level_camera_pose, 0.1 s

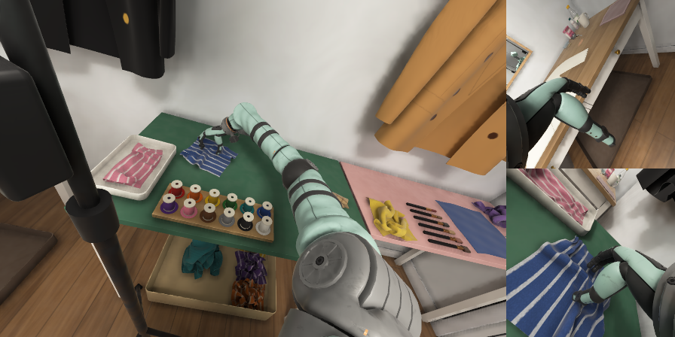R -45 470 624, -1 100 -1, -96 -1 28, 51, tips 13 7 104, 18 70 105, 3 71 105. L -540 330 31, 0 100 0, 89 0 -46, 81, tips 13 10 103, 18 -89 104, 3 -89 105. Base. Head -55 30. Camera 498, 17 63 76, 97 -26 0
R489617406499600499404499528051t500500500i500500500m500500500 L365582258500600500589500454081t500500500i500500500m500500500 B500500500 E500500

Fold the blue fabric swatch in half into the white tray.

R488620406500600499404500527042t500503500i500498500m500499500
